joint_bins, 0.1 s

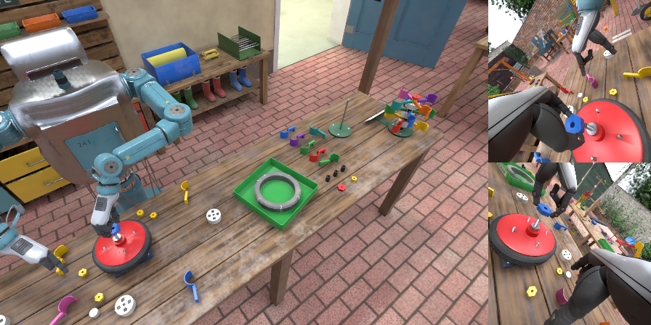R joints 81 69 -77 114 71 -53 17, 512 -271 152, -1 0 -100, 86 52 -1, 71, tips 15 -12 123, 16 103 125, 6 44 75. L joints 95 13 -88 93 62 -62 40, 526 -73 183, 0 0 -100, -71 71 0, 22, tips 15 -21 124, 15 -71 125, 6 -45 63. Torso joints 243. Base. Camera 1161 55 946, -59 37 -72, 57 82 -4

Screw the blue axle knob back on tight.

128 128 128 128 128 128 128 189 128 128 128 128 128 128 128 128 128 129 128 125 128 127 131 130 16 128 128 128 128 128 128 128 128 128 128 128 128 128
